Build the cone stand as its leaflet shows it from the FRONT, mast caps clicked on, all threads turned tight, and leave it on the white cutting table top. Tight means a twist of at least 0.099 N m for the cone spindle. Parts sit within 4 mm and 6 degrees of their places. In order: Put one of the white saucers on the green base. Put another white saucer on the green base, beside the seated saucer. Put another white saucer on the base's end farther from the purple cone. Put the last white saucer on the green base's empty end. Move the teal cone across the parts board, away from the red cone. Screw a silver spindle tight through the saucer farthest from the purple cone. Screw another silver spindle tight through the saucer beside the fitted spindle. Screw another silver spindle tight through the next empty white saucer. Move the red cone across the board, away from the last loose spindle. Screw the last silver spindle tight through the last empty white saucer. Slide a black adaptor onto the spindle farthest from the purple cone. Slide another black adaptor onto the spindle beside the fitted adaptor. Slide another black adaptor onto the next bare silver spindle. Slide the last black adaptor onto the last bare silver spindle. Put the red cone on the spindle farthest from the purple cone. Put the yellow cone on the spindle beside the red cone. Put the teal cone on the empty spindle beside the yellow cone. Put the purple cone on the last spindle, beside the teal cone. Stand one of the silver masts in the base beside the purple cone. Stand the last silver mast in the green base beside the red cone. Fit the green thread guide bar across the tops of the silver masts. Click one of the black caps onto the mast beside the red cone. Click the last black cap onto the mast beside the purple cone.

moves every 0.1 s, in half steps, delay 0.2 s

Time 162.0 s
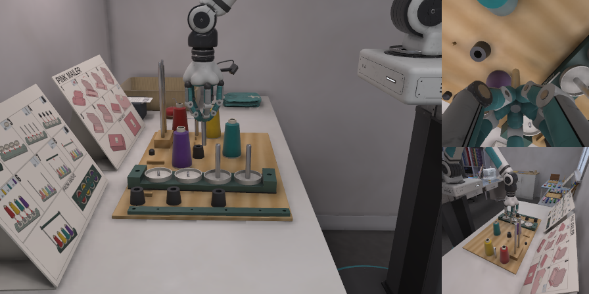C521 R486579514501600501479501402008t500489646i511497647m507510646r493510647l489497647e559446513

R472506410498428500500
R473512420498436500500
R477522442498452500500
R486526463498468502500
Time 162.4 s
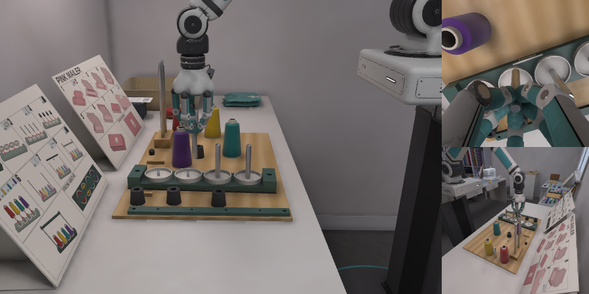C521 R480581494500600501533501405008t500489646i511497647m507510646r493510647l489497647e555451504

R495518483498484502500
hold
hold
hold
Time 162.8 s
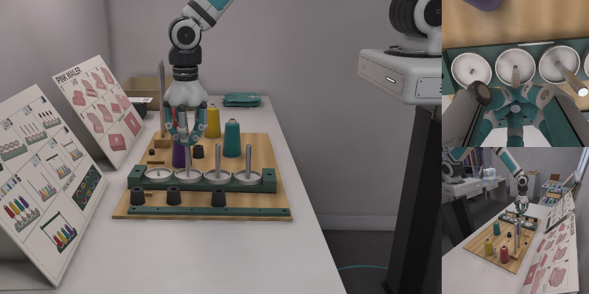C521 R478585488500600500547500411008t500489646i511497647m507510646r493510647l489497647e553454501

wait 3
R501498504
hold
R501498504
Ri483504490r511487491
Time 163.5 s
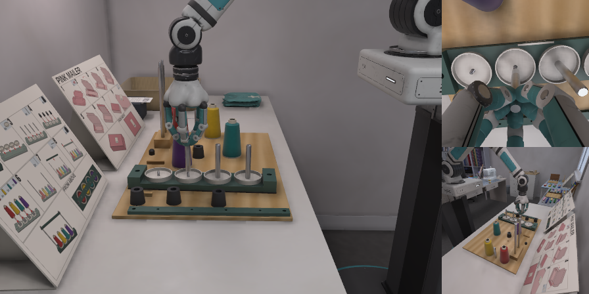C521 R478585489500600500546500411008t500489646i511497647m507510646r493510647l489497647e553454502

hold
hold
hold
R500498502
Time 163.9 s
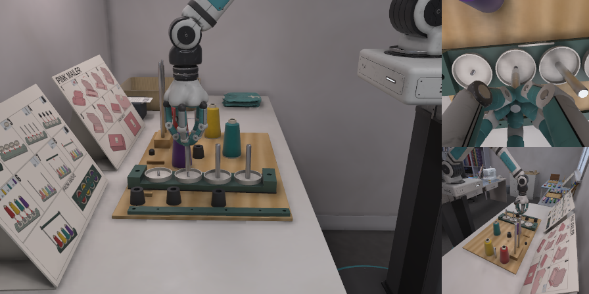C521 R478585489500600500546500411008t500488646i511496647m507510646r493510647l489497647e553454502

R500500502
R502502502
R504504503
R504508503
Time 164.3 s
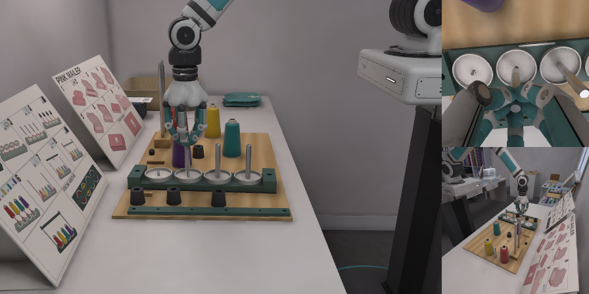C521 R477586489500600500546500411008t500488646i511496647m507510646r493510647l489497647e552455502

R502508500
R502508500
R504508501
R504506503
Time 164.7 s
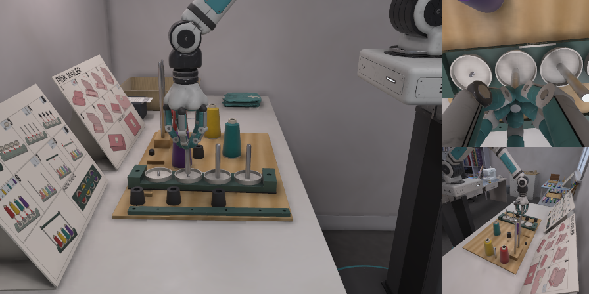C521 R477588489500600500546500411008t500488646i511496647m507510646r493510647l489497647e552456502

R502502502
hold
hold
R502500502500544500500
R502500500500590500500
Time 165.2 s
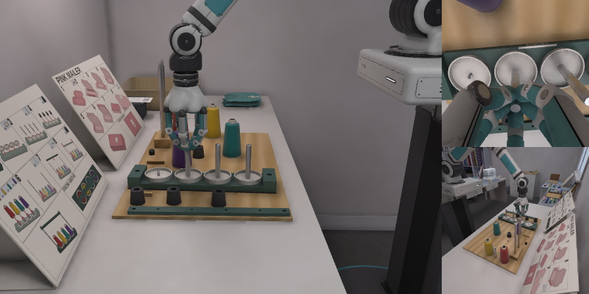C521 R478589489500600500546500411008t500488646i511496647m507510646r493510647l489496647e551456502

R502500500500606500500
R502500502500608500500
R502500502500608500500
R502500500500608500500
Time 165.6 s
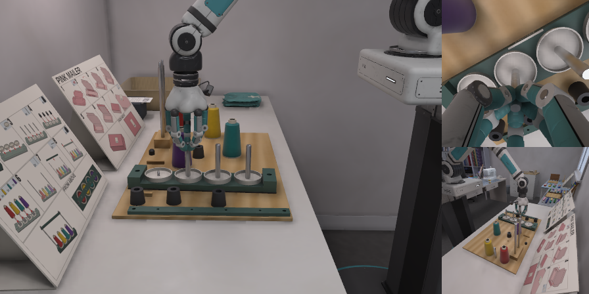C521 R478589489500600500486500401008t500488646i511496647m507510646r493510647l489496647e551456501

R502500500500608500500
R502500502500608500500i483505489m491489492r510487490
R502500502500608500500
R502500502500608500500
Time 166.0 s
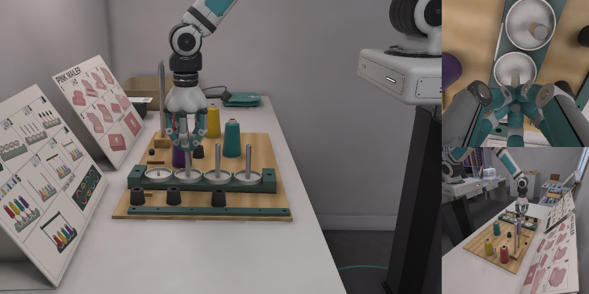C521 R478589489500600501419500441008t500488646i511496647m507509646r493510647l489496647e551456501

R502500500500608502500
R502500500500610502500
R502500502498610500500
R502500502498608500500
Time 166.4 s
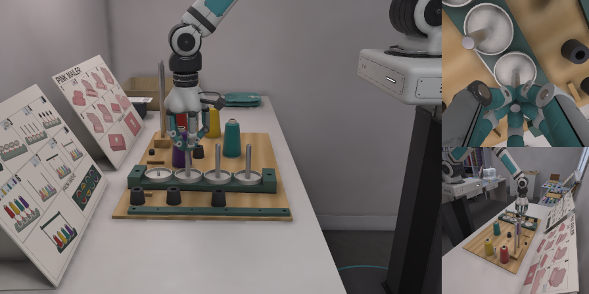C521 R478589489500600501404500527008t500488646i511496647m507510646r493510647l489496647e551456501

R502500502500608500500
R502500500500608502500
R502500502500608502500
R502500502500608500500
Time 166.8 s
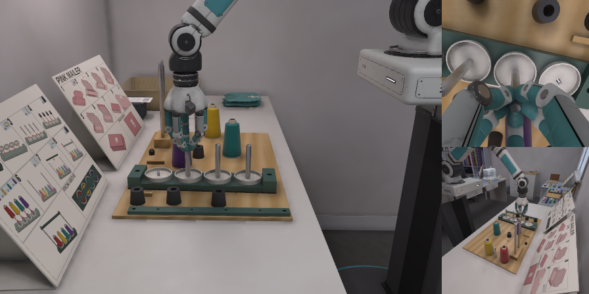C521 R478589489500600500445500583008t500488646i511496647m507510646r493510647l489496647e551456501

R502500502500608500500
R502500502500606502500
R502500502500606502500
R502500502500608500500
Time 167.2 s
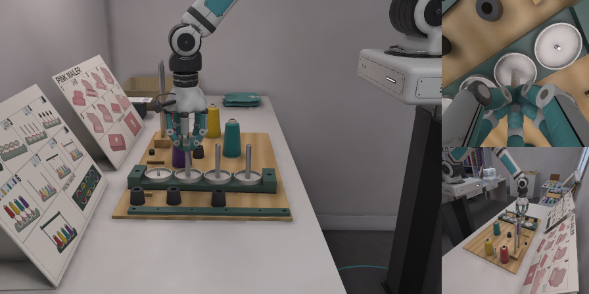C521 R478589489500600501522499598008t500488646i511496647m507510646r493510647l489497647e551456501

R502500502500608500500
R502500502500600500500
R502500502500564502500
hold
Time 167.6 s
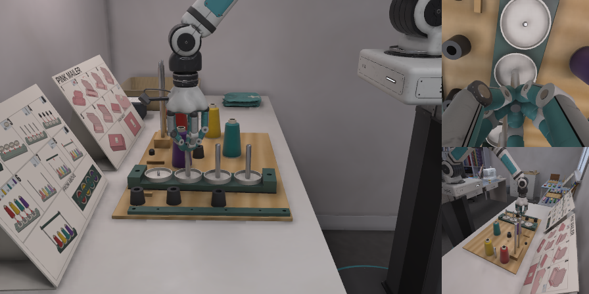C521 R478589489500600500585499553008t500488646i511496647m507510646r493510647l489497647e551456501

hold
hold
R502500502500496500500t500505497i491503495m496494496r505493495l508503495
R502500502500490500500t500499500i499500500m500499500r500499500l501500500
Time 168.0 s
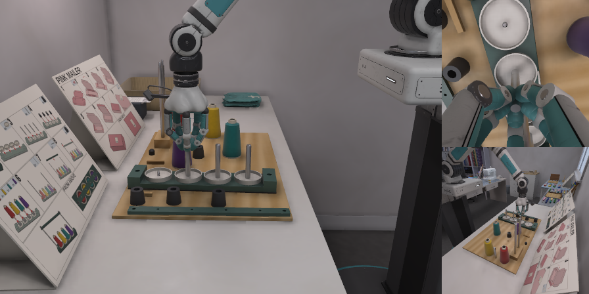C521 R478589489500600500593500536008t500488646i511496647m507510646r493510647l489497647e551456501

R502500502500486500500i501500500m500501500r500501500l499500500
R502502502500476500500m500501500
R502502502500444500500t500500499i500500499m501501499r500501499l499500499
R502500502500412500500t500499499i501499499
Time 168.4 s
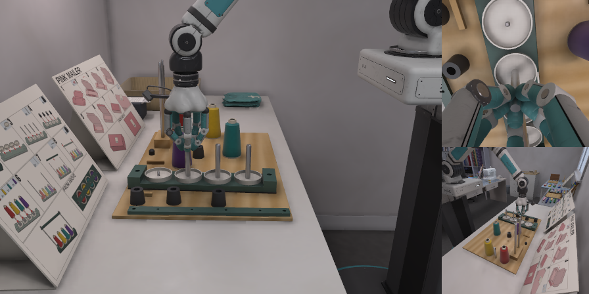C521 R478589489500600500589500546011t500487646i513496648m508511647r492511647l487496647e551456501

R502498502500398500500t500496500i504498500m503503500r498503500l496499500
R502496500500396500500r498503500l496499500
R502496500500394500500i503499500m501502500
R502498502500394500500
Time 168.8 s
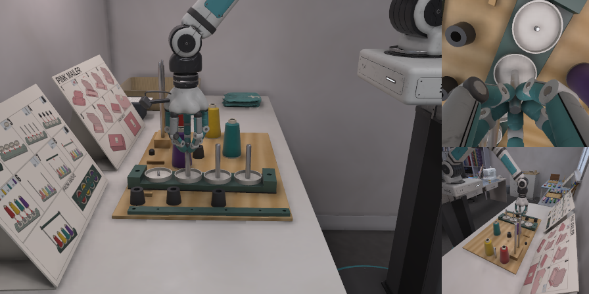C521 R478589489500600501538500592017t500483646i515495647m510514646r491513647l484495647e551456501

R502498502500396500500
R502498502500396500500l501500500
R502498502500394500500l501500500
R502498502500394498500
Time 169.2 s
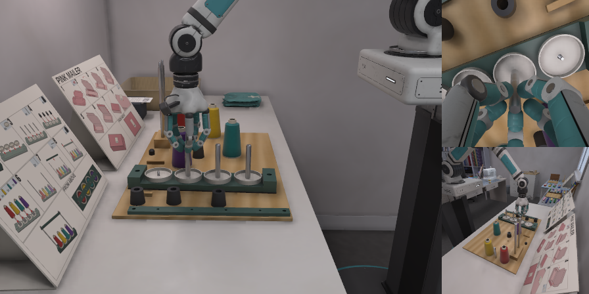C521 R478589489500600501461499592019t500483646i517494647m510514646r490514647l483495647e551456501

R502498502500396498500
R502498502500396500500
R502498502500396500500
R504498501500396500500
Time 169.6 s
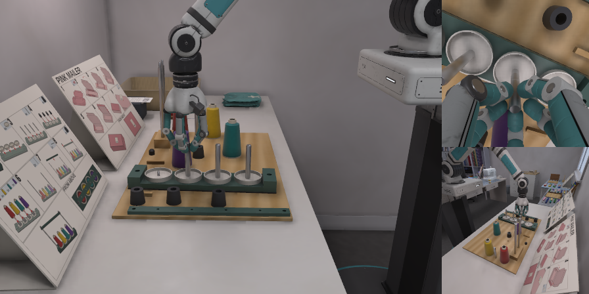C521 R478589489500600501407500538019t500483646i517494647m510514646r490514647l484495647e551456501

R502498500500394500500
R502498502500394500500
R502498502500396500500
R502498502500396500500
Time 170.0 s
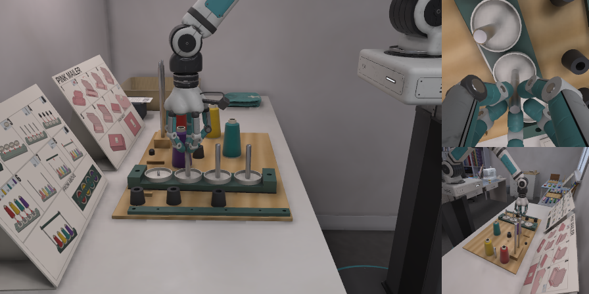C521 R478589489500600500408500461019t500483646i517494647m510514646r490514647l484495647e551456501

R502498502500394500500
R502498502500394500500
R502498500500396500500
R502498500500396500500
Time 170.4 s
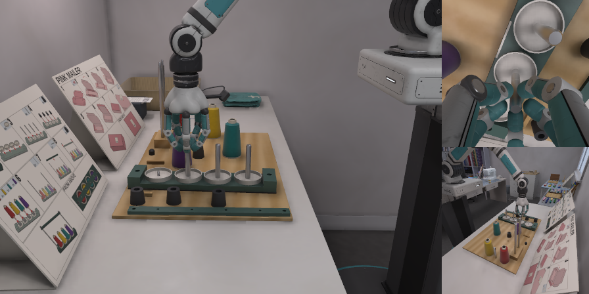C521 R478589489500600500462500407019t500483646i517494647m510514646r490514647l484495647e551456501

R502498500500396500500
R502498502500396500500
R504498503500394500500
R504498503500394500500
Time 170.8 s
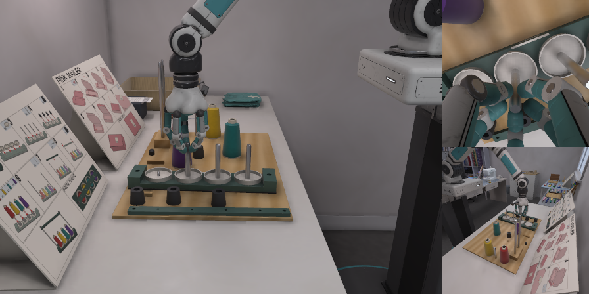C521 R478589489500600500538500408019t500483646i517494647m510514646r490514647l484495647e551456501

R502496502500396500500
R502496502500396500500
R502498502500396500500
R502498500500422500500
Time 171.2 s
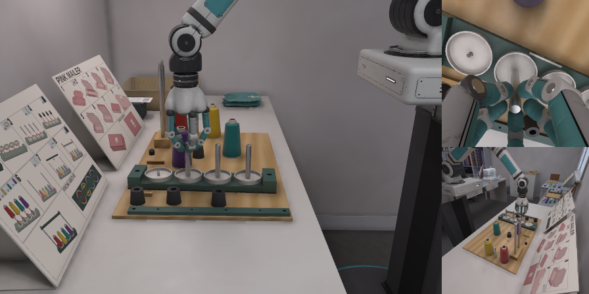C521 R478589489500600500592500462019t500483646i517494647m510514646r490514647l484495647e551456501

R502498500500464502500
R502498502
R502498502500500500500
R502498502
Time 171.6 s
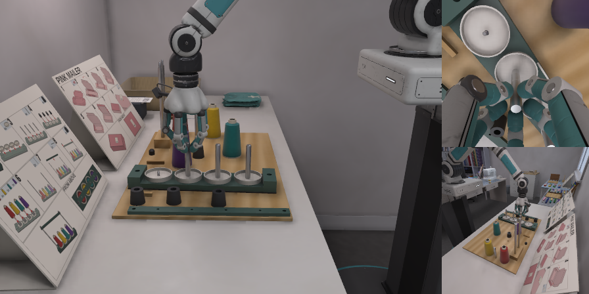C521 R478589489500600500600500497019t500483646i517494647m510514646r490514647l484495647e551456501

Ri499501500r500499500
R502498502500502500500t500503501i496502500m499497501r502496500l504501500
R502498502500506500500t500504501i495502500m498496501r503495500l505502500
R502498502500512500500t500505500i495502500m497496500r504495500l505502500
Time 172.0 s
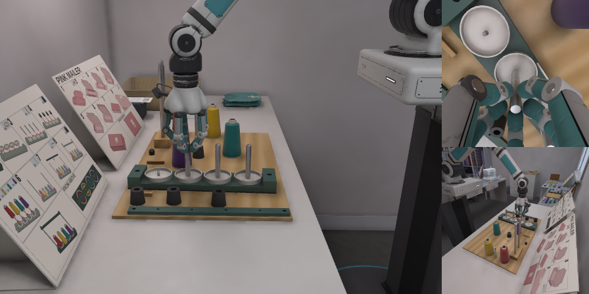C521 R478589489500600500600500496018t500483647i516495647m510514647r490514647l484495647e551456501

R502498502500516500500t500506499i494502499m496495499r504495499l506502499
R502498502500540500500i499500499m496495499r501499499l501500499
R502498502500576502500t500504498i494502497m496495497r504495497l506502497
R502500502500598502500t500507495i489504493m493491493r507490493l511503493
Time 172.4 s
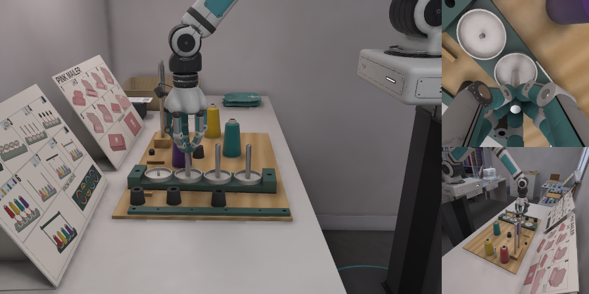C521 R478589489500600501598500479010t500487648i512496648m508510648r492511648l488496648e551457501

R502498500500604500500t500510494i485505491m491488490r510486490l516504491
R502498500500604500500t500510494r509487490l515504491
R502498502500604500500r508487491
R502496502500606502500i486506491
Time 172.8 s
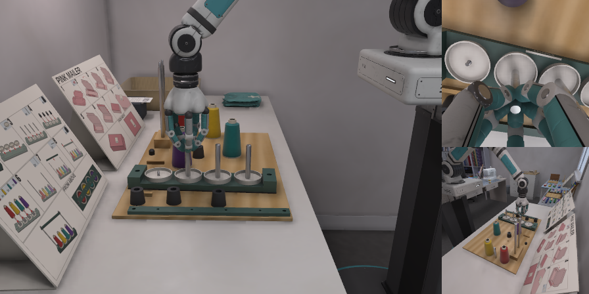C521 R478589489500600501549500413008t500488647i511496647m508509647r493510647l489497647e551457501

R502496502500606502500
R502498502498604500500
R502498502498604500500
R502496500500606500500
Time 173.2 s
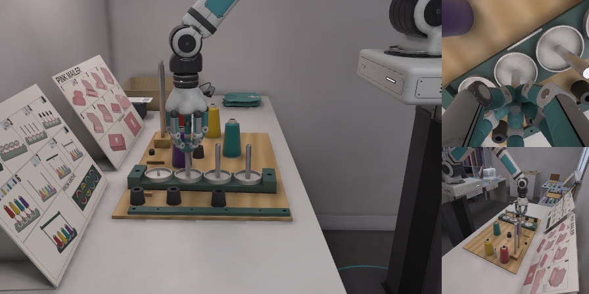C521 R478589489500600500482500402008t500488647i511496647m508509647r493510647l489497647e551457501

R502496500500606500500
R502498502500604500500
R502498502500604500500
R502496500500604500500
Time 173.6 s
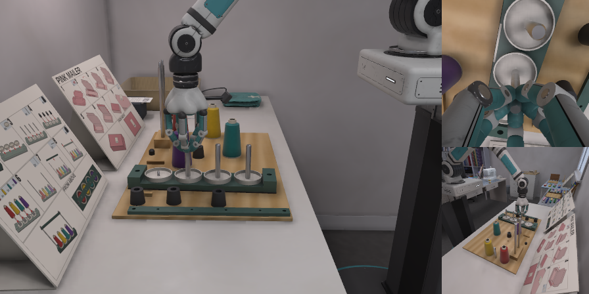C521 R478589489500600500418500443008t500488647i511496647m508509647r493509647l489497647e551457501

R502498500500606502500
R502498502500606502500
R502496502500604500500
R502498502500604500500
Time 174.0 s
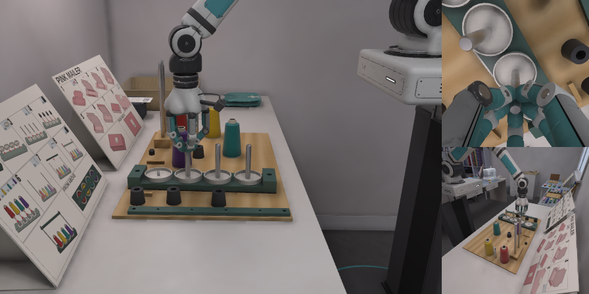C521 R478589489500600501402500518008t500488647i511496647m507509647r493509647l489497647e551457501

R502498502500604502500
R502496500500606502500
R502498500498606500500
R502498502498604500500
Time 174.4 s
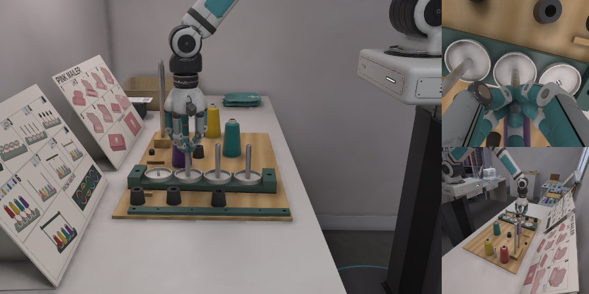C521 R478589489500600501443499582008t500488646i511496647m507509647r493510647l489497647e551457501

R502498502500604500500m490489492r507487492l514503492
R502498502500604500500
R502498500500606502500
R502498502500606502500
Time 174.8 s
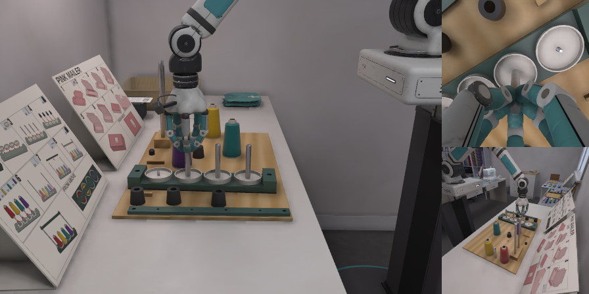C521 R478589489501600500517500599008t500488646i511496647m507510647r493510647l489496647e551457501

R502498502500604500500
R502498500500604500500
R502498500500592500500
R502498502500554500500
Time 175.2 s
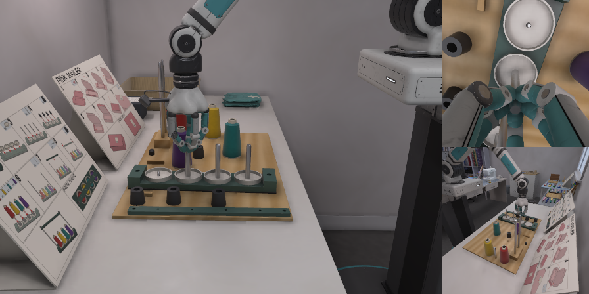C521 R478590489500600500586500550008t500488646i511496647m507510647r493510647l489496647e551457501

hold
hold
R502498500500496500500t500508495i488505493m492490492r507488492l513503492
R502498500500490500500t500504498i495502497m496495497r503494497l506501497
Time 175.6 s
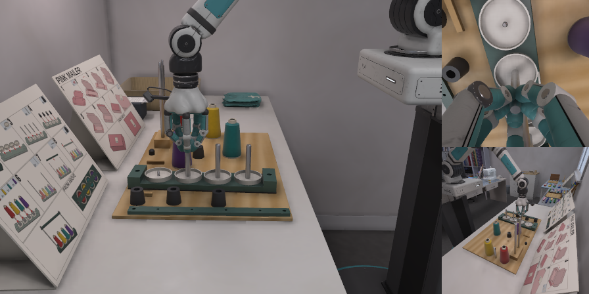C521 R478590489500600500593500537008t500488646i511496647m507510647r493509647l489496647e551457501

R502498502500486500500t500499500i500499500m500500501r500501500l499500500
R502498502500478500500m500501500
R502498502500446500500i500500499r500501500
R502498500500414500500t500499499i501500499m501500499r500501499l500500499
